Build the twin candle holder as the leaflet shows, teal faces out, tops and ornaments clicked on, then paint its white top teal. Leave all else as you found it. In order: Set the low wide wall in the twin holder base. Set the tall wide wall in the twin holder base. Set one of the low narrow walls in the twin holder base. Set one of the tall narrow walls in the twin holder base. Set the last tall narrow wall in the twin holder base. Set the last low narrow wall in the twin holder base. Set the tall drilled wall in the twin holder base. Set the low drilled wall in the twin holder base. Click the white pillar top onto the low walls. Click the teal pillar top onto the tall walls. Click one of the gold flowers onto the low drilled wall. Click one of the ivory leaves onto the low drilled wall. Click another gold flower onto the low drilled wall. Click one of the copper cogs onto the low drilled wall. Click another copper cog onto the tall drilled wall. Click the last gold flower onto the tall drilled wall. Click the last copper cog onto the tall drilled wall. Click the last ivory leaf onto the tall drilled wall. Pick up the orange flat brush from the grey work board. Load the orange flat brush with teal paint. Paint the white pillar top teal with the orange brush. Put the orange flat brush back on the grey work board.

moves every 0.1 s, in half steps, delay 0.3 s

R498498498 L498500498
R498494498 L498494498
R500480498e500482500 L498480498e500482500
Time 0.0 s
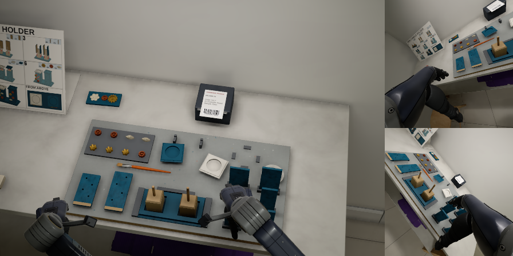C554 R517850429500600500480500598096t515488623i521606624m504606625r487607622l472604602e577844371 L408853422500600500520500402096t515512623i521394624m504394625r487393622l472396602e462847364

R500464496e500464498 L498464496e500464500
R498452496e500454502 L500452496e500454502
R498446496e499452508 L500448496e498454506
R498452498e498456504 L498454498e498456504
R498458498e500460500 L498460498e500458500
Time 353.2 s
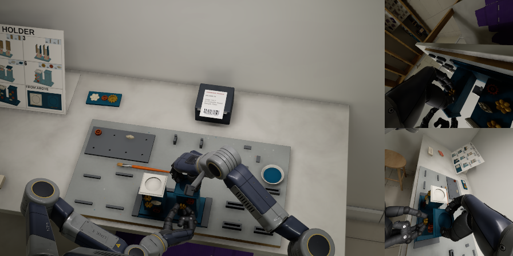C554 R488860460500600500423500564042t515519625i524576626m506575625r490540566l479539559e565835397 L484878448516502599415449514014t515470625i524440626m506441625r491460559l479463556e390845437

L501500506
L501500504
Rt504498501
hold
Ri499498499
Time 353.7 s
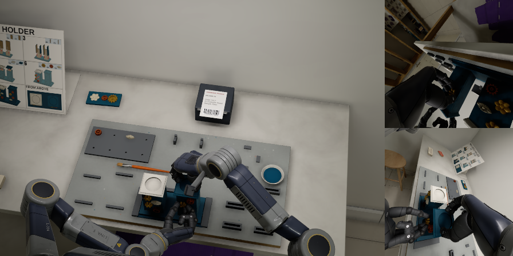C554 R488860460500600500423500564042t515518624i524575625m506575625r490540566l479539559e565835397 L484879449515501599415449513014t515470625i524441626m506441625r491460559l479463556e390845437

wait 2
Ri500501500 L498498500t500495499i499503499m500503499
Rt503497501i501502501 Lt499500500i500501500m500501500
L498498500t500502500i500498500m500498500
L498498500t500503500i500497500m500497500
L497498494t500503500i500496500m500496500
Rt503496501m500500501 L496500489t500503500i500494500m500494500r500500502l500499501
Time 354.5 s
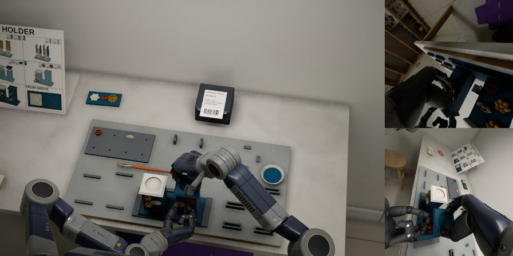C554 R488860460500600500423500564041t515519624i523574625m506576625r490540566l479539559e565835397 L484879449515501599415449513016t515471625i524440626m506440626r491460559l479463556e390845437

L497500484r500500503
Rt502496501 L497500484t500500499r500500504
Ri500502500 L498500490t500499499i499500500r499499503l500500501
Lr499499503l500500501
Lr500500502
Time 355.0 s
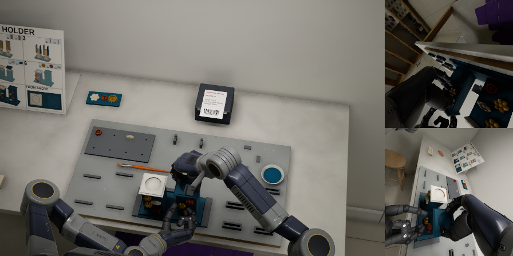C554 R488860460500600500423500564041t516519625i524574625m506575625r490540566l479539559e565835397 L483878447515501599415449513026t515475625i524433626m506433625r491460561l479462556e390846437

Rt502496500i500499500 Lr500500502l500499501
Ri500499500 Lt500496500i500505500m501504500r500500502l500499502
Lt500495500i500506500m501505500l500499502
Rt501496500 Li500506500m500505500
Lt500496500i500507500m500505500
Rt501497501m501502501 Lt500496500i500506500m500505500
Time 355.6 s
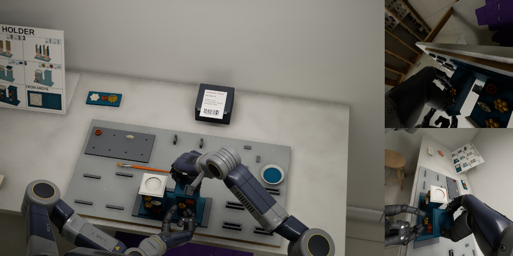C554 R488860460500600500423500564042t516518624i524576625m506575625r490540566l479539559e565835397 L483878446515501599415449513021t515472624i523436626m506435625r490460566l479462559e390846437

Lt500496500i500507499m500505500
Lt500496500i500507499m500506500
Lt500496500m500506500
Lt500496500i500500499m500501499
Lt500496500i500498500
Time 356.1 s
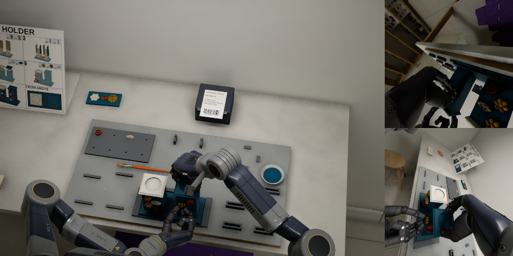C554 R488860460500600500424500564042t516518624i524575625m507575625r490540566l479539559e565835397 L483878446515501599415449513006t515465624i524446626m506442626r490460566l478461560e390846437

Rm500502500 Lt500496500
Rt500497500 L499500504t500495500
L502498510t500497499i500501500m500503499r500500499
Rt500496501m500502501 L503498514t500494497i499504499m499506498r500500497l501499498
Rt500497501 L501500516t501490495i499505498m499507497
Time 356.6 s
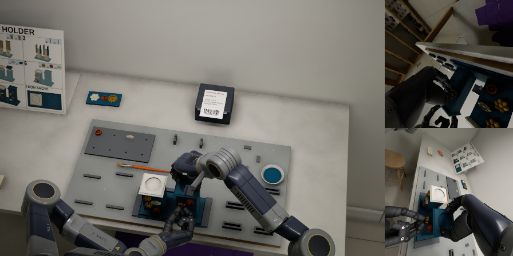C554 R488860460500600500424500565042t516519624i524575625m507575625r490540566l479539559e565835397 L483878446515501599415449513000t515460624i524447625m507443625r490460566l478461560e390846437

L502498520t501489495i499505498m499507497r500500497l501500497
Rt500496501m500501501 L500496524i499504498r500500497l501500497
hold
L498496521r500500497l500500498
Rt501494501 Lr500500497l500500498
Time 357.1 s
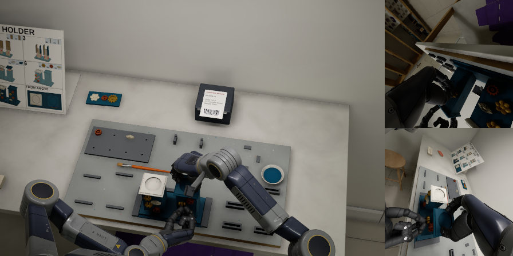C554 R488860459500600501424500565041t515520624i524575625m506577625r490540566l479539559e565835397 L484879448516502599415449515000t515455622i524449625m506446624r490460563l479461557e390845437

Rm501500500 Ll500500498
Lr500499497l500499498
Rm500499500 L497496517l500499498
L496496513
Rt502493500 L496496509r500499499l500499499
L495496505l500499499
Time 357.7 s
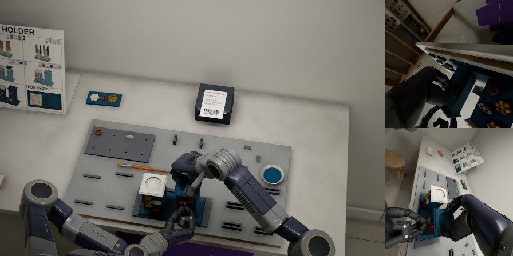C554 R488860459500600501424500565041t514520624i524575625m506576625r490540566l479539559e565835397 L484879448516502599415449515000t515455622i523449624m506446624r490460558l479460553e389845437

L494498503r499499499l500499499
Rt503494501 L496498501r499499499
L496498501
L496498499
Ri500501500 Lr500499500e502494502
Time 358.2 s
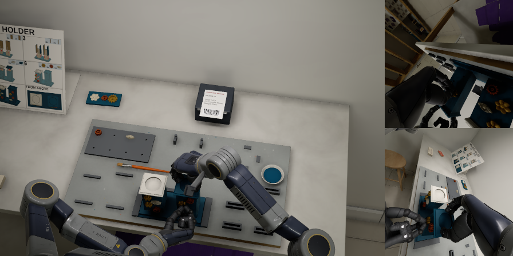C554 R488861460500600500423500564042t514518624i524574625m506575625r490540566l479539559e565835397 L484878448516502599415449514000t515455622i524448625m506445625r490458557l478459551e390846437

L495498497
Ri500502500 L496498491t501501501i499501500m500503499r500499498l500499499
Rt503495501i500502501 L497500484t501503501i499500500m501499500r500500501l500500501
Rm500501501 L496500476i500501500r500501502l501501502
Rt504495501 L495500472t501500500m501500500r500501504l501502503
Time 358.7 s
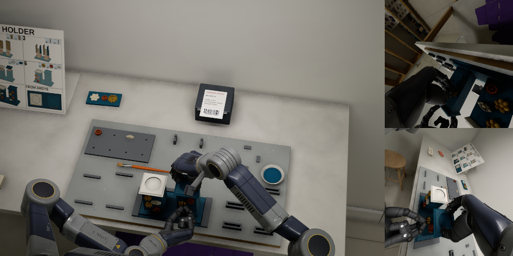C554 R488860460500600500423500564041t514518624i524574625m506575625r490540566l479539559e565835397 L483878448515501599415449513000t515454622i524448625m506447624r490457556l478458551e390845437

L497500482m500501500r500501503l501501503
L499500494t501494498i499503499m499503499
Lt501489496i498506498m499505498r500500499l501500500
Lt501497499i499502499m500501499r500499497l500499498
Lt501501500i500501499m500499500r500499498
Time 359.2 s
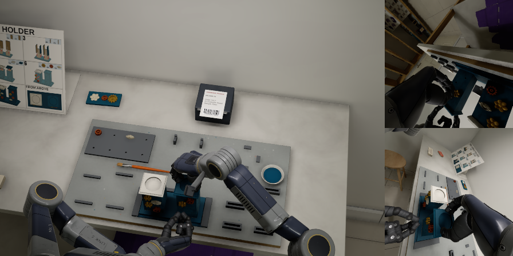C554 R488860460500600501423499564042t514519624i524575626m506575625r490540566l479539559e565835397 L482878442515501599415449513000t515457623i524448625m507446625r490458559l478459553e392847437

Ri499502500m500502501 Lr500500501l501500500
L498498498500498500500i500501500l501501501
Rt505495502 L486498499497494494500t500504501i500496501m500496501
Ri500502500 L467500498492488489500t500513502i501488501m501488501r500500503l500500503
L449500497487482484500t500519502i500482501m500484501r500502506l500501503
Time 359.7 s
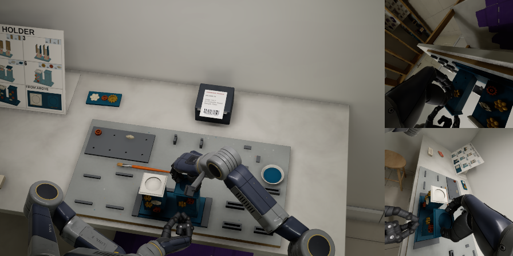C554 R488860460500600501423499564042t515519624i524575626m506575625r490540566l479539559e565835397 L482878442515501599415449513000t515457623i523448625m506446624r490458558l479459553e392847437

Rt504494501i501499500 L436498498484478481500t500516501i500485500m500487500e450518481
Rt504494500 L431498503482476479500l500500502
Rm500502500 L432498506482476479500m500497500r500500502l500500502
Rt504494500 L431498511482474479500
L432498517482474479500l500500502
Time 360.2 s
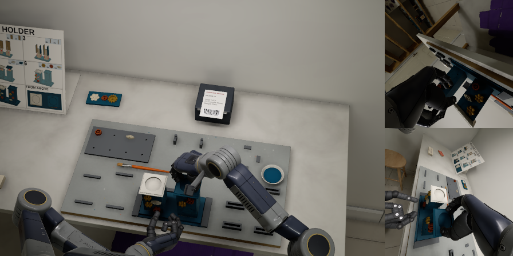C554 R488860460500600500423500564042t515519625i524577626m506575626r490540566l479539559e565835397 L469878442501511599408462505030t515475625i524430626m506430625r490460565l479460556e384851434

Ri500499500 L435498522484476479500
L436498526484476479500l500500501
L437498532482474479500
L440498538482474479500e438486450
L443500541482476479500l501501501
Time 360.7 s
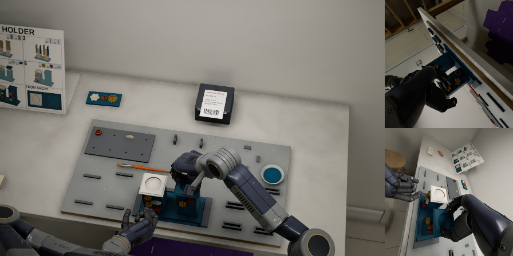C554 R488860460500600500423500564042t515518624i524576626m506575625r490540566l479539559e565835397 L450878446482529594403482487034t515477625i524429625m506429625r490460566l478460559e364854423

L446500547482476479500
Rm499502501 L448500550484476479500
L453500553484476479500
Ri499499500 L456500557482476479500
L458500561482476479500
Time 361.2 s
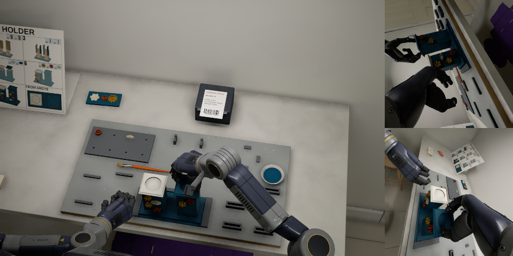C554 R488860460500600500423500564042t515518624i524576626m506575625r490540566l479539559e565835397 L433879457469550581406498466034t515478625i524429625m506429625r490460566l479461560e348851409

L461500564484476479500e493490495
L465502565484476479500
Rm501502501 L470502567482476477500
Rt504496501 L474502568482476477500
Ri500499499 L476504569484476479500
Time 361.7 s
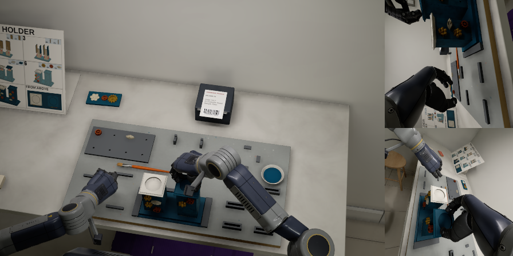C554 R488860460500600500423500564043t515518624i523575626m506575625r490540566l479539559e565835397 L421880473465569563417509444034t515478625i524429625m506429625r490460566l479461560e343850402

L479504571484476479500
L481504573482476479500e525492536
Ri500501500m500502500 L483504572482476479500e527492538
Ri500501501 L487506574484476479500e532496539
L489508573484476479500
